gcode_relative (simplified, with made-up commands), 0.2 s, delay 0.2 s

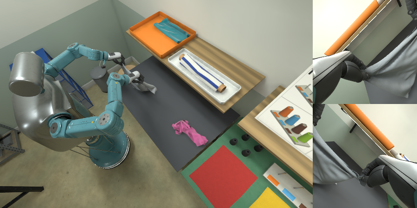R 568 -159 297, 23 2 -97, 97 8 23, 0, tips 13 50 121, 22 51 124, 3 54 125. L 569 77 296, 23 -2 -97, -97 8 -23, 0, tips 14 -43 124, 22 -54 126, 4 -48 126. Base. Camera 367 -798 1073, 21 47 -86, 79 -59 -13

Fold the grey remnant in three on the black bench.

T1 G91 G1 X-13.6 Y1.1 Z-17.5 A-0.3 B1.9 C0.0 S0.0
T2 G91 G1 X-13.4 Y1.0 Z-17.2 A0.0 B1.8 C0.0 S0.0
